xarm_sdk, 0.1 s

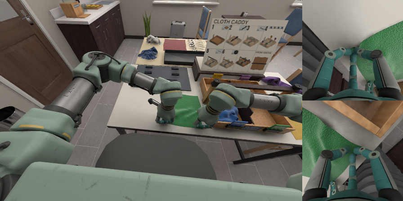R 357 -233 15, 0 0 -100, -100 5 0, 10, tips 0 -17 146, 10 6 146, -9 5 146. L 363 -43 14, 0 0 -100, 100 2 0, 2, tips 0 11 144, 7 -6 143, -7 -2 143. Base. Head 5 52. Camera 100 5 530, 61 5 -79, 9 -100 0
right.set_servo_cartesian([356.5, -233.2, 15.2, -179.8, 0.3, -92.6])
right.set_gripper_position(59)
right.move_thumb(0.0, -16.7, 146.3)
right.move_index(9.9, 5.6, 145.9)
right.move_middle(-9.4, 5.3, 145.9)
left.set_servo_cartesian([363.4, -43.4, 13.7, 179.8, -0.2, 91.4])
left.set_gripper_position(15)
left.move_thumb(0.0, 10.6, 144.0)
left.move_index(7.4, -6.3, 143.1)
left.move_middle(-7.1, -2.0, 142.7)
base.move(0.0, 0.0, 0.0)
head.move(4.9, 52.0)

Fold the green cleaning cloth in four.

right.set_servo_cartesian([357.9, -233.1, 13.7, -180.0, 0.2, -92.6])
right.set_gripper_position(22)
right.move_thumb(0.0, -4.7, 138.2)
right.move_index(-12.5, -7.2, 131.8)
right.move_middle(12.9, -7.4, 131.9)
left.set_servo_cartesian([365.5, -44.3, 13.5, 179.8, -0.3, 91.4])
left.set_gripper_position(27)
left.move_thumb(0.0, -4.9, 134.8)
left.move_index(-11.3, 6.5, 129.1)
left.move_middle(11.6, 6.5, 128.9)
